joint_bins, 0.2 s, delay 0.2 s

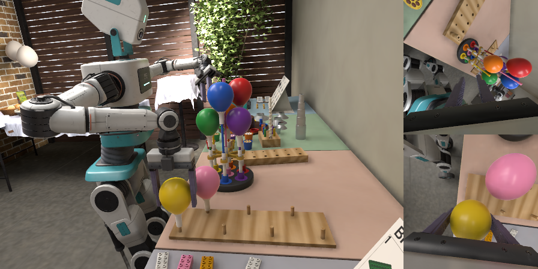R joints 111 99 -124 124 -100 81 125, 297 -435 118, 1 0 -100, 99 -14 0, 98. L joints 110 79 -105 112 -41 67 67, 391 197 326, 2 -77 -64, 66 -47 58, 35. Torso joints 386. Base. Camera 438 -1183 550, -6 96 -29, 100 4 -8

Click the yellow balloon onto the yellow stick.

133 127 144 140 139 146 132 173 128 128 128 128 128 128 128 71 128 128 128 128
